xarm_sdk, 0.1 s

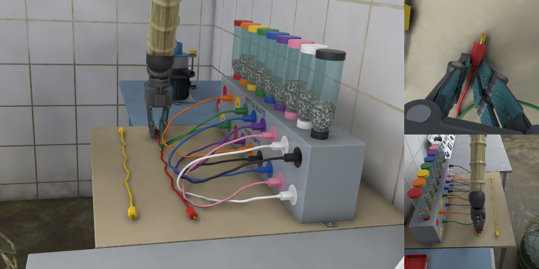R 685 64 25, 0 6 -100, 99 -10 -1, 18. Base. Camera 327 -1335 503, 32 89 -32, 94 -32 5
arm.set_servo_cartesian([685.3, 63.8, 24.9, -179.4, -3.3, 84.0])
arm.set_gripper_position(133)
base.move(0.0, 0.0, 0.0)

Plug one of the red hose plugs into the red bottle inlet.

arm.set_servo_cartesian([671.4, 64.2, 53.7, -179.9, -3.3, 82.0])
arm.set_gripper_position(113)
